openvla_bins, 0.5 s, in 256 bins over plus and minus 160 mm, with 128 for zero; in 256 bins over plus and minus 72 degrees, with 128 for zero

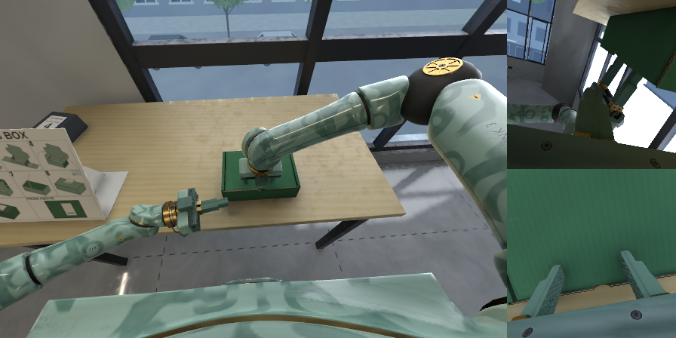R 17 35 579, -2 38 93, 100 -6 4, 70. L -83 94 504, 97 -19 15, -24 -75 62, 0. Base. Camera 1365, 0 -57 -82

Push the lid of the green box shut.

140 74 105 131 125 131 163 59 113 96 87 128 101 35 128 128 128
